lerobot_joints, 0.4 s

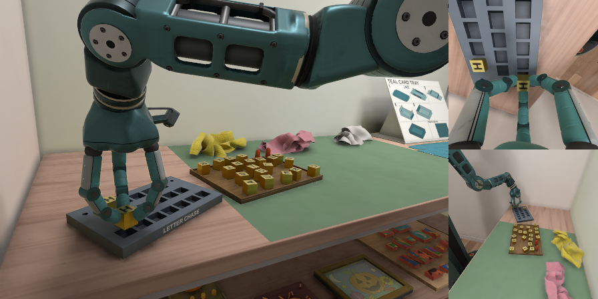R joints -42 19 76 -36 -78 -114, 449 242 56, -1 -1 -100, -93 37 0, 20, tips 0 -20 153, 17 10 153, -14 8 152. Torso joints 777. Camera 109 419 248, 64 -72 -26, -73 -68 6
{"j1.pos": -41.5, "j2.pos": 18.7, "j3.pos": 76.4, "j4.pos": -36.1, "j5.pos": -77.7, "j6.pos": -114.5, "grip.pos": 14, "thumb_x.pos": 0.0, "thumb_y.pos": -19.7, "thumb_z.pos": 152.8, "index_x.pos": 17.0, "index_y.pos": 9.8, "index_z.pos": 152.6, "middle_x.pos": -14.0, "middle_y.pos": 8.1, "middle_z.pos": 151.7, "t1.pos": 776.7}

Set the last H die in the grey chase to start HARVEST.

{"j1.pos": -41.5, "j2.pos": 18.9, "j3.pos": 73.8, "j4.pos": -36.5, "j5.pos": -76.0, "j6.pos": -112.6, "grip.pos": 4, "thumb_x.pos": 0.0, "thumb_y.pos": -9.9, "thumb_z.pos": 148.6, "index_x.pos": 6.0, "index_y.pos": -0.2, "index_z.pos": 145.9, "middle_x.pos": -6.2, "middle_y.pos": 3.2, "middle_z.pos": 147.7, "t1.pos": 776.8}
